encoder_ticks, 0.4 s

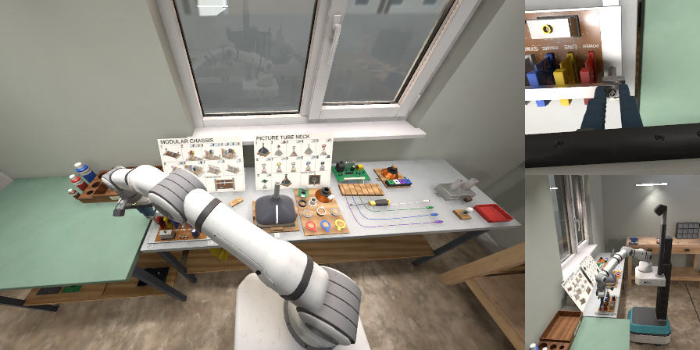R joints -59 64 52 0 64 -124, 439 620 104, 1 0 -100, -6 100 0, 15. Torso joints 479. Base. Camera 4 146 771, 69 -4 -72, -5 -100 0
1381,2773,2638,2044,2779,632,15,479,0,0,2048

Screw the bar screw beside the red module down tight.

1381,2774,2637,2046,2778,156,15,479,0,0,2048
